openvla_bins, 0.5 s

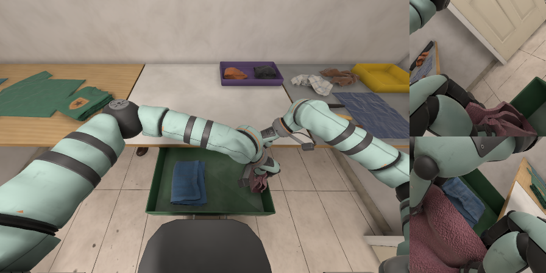R 193 52 515, 4 59 81, -100 2 3, 7, tips 11 22 105, 18 40 105, 3 42 107. L 192 130 458, 3 58 81, -100 1 3, 8, tips 11 -21 105, 18 -42 105, 3 -42 107. Base. Head 0 45. Camera 1327, 0 -58 -81

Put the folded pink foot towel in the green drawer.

126 141 146 128 129 127 1 128 128 128 128 128 128 128 128 128 126 141 146 127 130 127 0 128 128 128 128 128 128 128 128 128 128 128 128 128 128
